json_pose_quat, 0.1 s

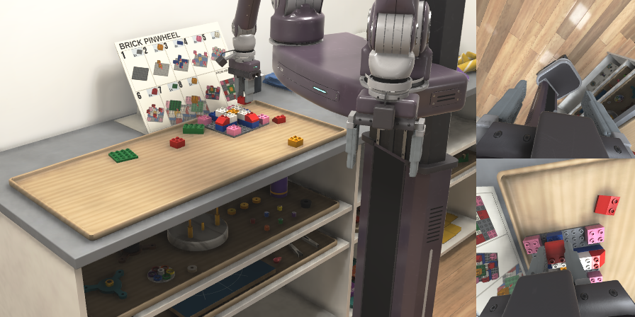R -18 -644 78, 0 0 -100, -36 93 0, 30. L 187 335 281, 1 1 -100, 71 -71 0, 94. Base. Camera 837 1161 742, -38 -83 -40, -91 42 -1
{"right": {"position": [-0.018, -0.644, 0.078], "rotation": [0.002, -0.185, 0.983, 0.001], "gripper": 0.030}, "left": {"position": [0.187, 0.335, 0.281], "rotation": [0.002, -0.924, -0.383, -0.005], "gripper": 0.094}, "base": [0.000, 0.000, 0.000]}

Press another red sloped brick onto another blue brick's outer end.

{"right": {"position": [-0.018, -0.644, 0.077], "rotation": [0.001, -0.187, 0.982, -0.002], "gripper": 0.000}, "left": {"position": [0.187, 0.336, 0.281]}}
